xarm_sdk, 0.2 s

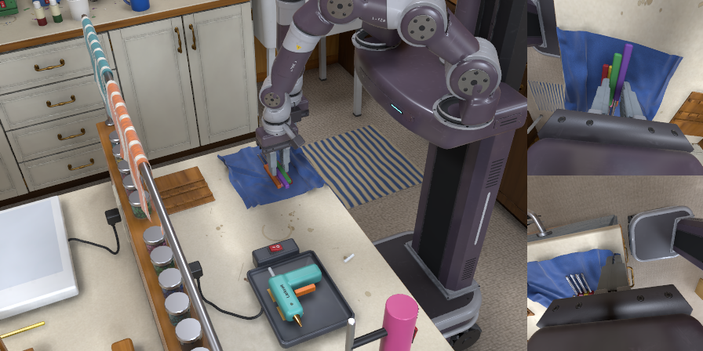R 326 -169 822, 1 0 -100, -100 -2 -1, 2. L 413 -33 845, 0 1 -100, 100 2 0, 22. Base. Camera 824 1033 1780, -25 -72 -64, -93 36 -4
right.set_servo_cartesian([326.0, -168.7, 821.7, -179.4, -0.2, -89.1])
right.set_gripper_position(18)
left.set_servo_cartesian([413.3, -33.0, 845.3, -179.8, -0.6, 91.0])
left.set_gripper_position(201)
base.move(0.0, 0.0, 0.0)

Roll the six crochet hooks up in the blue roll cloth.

right.set_servo_cartesian([325.8, -168.4, 821.6, -179.4, -0.2, -89.1])
right.set_gripper_position(26)
left.set_servo_cartesian([410.0, -52.4, 843.4, -179.8, -0.6, 91.0])
left.set_gripper_position(167)
